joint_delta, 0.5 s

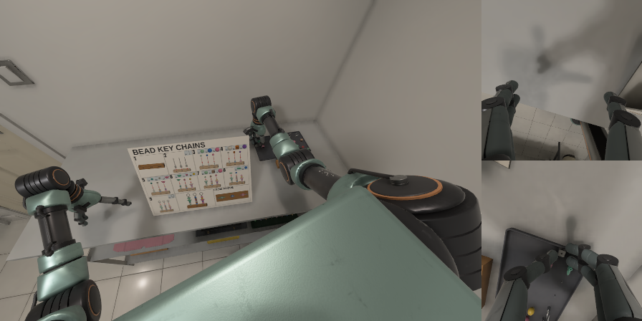R joints 39 14 58 11 -98 -17, 604 -364 838, 0 0 -100, 99 17 0, 12, tips 0 -15 146, 12 14 147, -12 14 147. L joints 23 17 90 17 -113 90, 522 340 876, 0 0 -100, 0 -100 0, 126, tips 0 75 145, 12 -74 147, -12 -74 147. Torso joints 734. Base. Camera 120 -32 1486, 52 -26 -81, -44 -90 0

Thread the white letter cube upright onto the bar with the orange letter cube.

R497497476498527501499t500501500i500500500m500500500 B500500500
